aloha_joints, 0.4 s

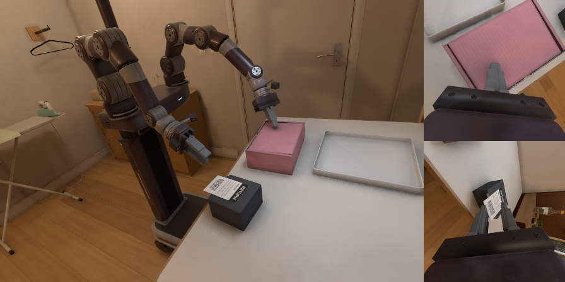R joints 12 -19 96 83 -3 -37 96, 477 -269 137, 83 -14 -54, 51 -16 84, 30. L joints -6 31 59 45 54 24 98, 610 60 95, 43 -38 -82, -67 -74 -1, 0. Torso joints 784. Base. Camera 828 -715 502, -50 72 -48, 86 47 -18
[-0.097, 0.548, 1.026, 0.790, 0.940, 0.427, 1.702, 0.00, 0.208, -0.333, 1.680, 1.443, -0.057, -0.654, 1.671, 0.32, 0.784, 0.000, 0.000, 0.000]

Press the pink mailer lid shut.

[-0.079, 0.391, 1.027, 0.903, 0.890, 0.450, 1.759, 0.16, 0.394, -0.338, 1.654, 1.576, -0.287, -0.783, 1.653, 0.32, 0.782, 0.000, 0.000, 0.000]
